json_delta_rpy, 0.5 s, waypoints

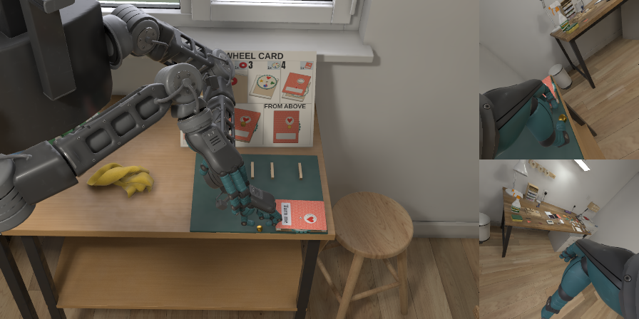R 522 92 433, 0 0 -100, 100 0 0, 96, tips 15 -12 123, 21 106 124, 4 106 125, -13 107 122. L 420 330 21, 2 1 -100, -71 -71 -2, 16, tips 17 -25 107, 18 -68 108, 6 -43 74, -10 -40 66. Base. Camera 1070 -441 1249, -50 52 -70, 70 71 3

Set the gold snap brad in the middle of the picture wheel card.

{"right": {"position": {"x": 0.1, "y": 0.1, "z": 0.2}}, "left": {"position": {"x": -1.2, "y": 1.7, "z": -16.6}, "rotation": {"roll": 0.4, "pitch": 0.3, "yaw": 0.5}, "thumb": {"thumb_x": -0.1, "thumb_y": -0.2, "thumb_z": 0.0}, "index": {"index_x": 0.0, "index_y": -0.7, "index_z": 0.2}, "middle": {"middle_x": 0.0, "middle_y": 0.0, "middle_z": -0.6}, "ring": {"ring_x": 0.0, "ring_y": 0.0, "ring_z": 0.1}}, "base": {"forward": 0.1, "left": -0.1, "turn_left": 0.0}}
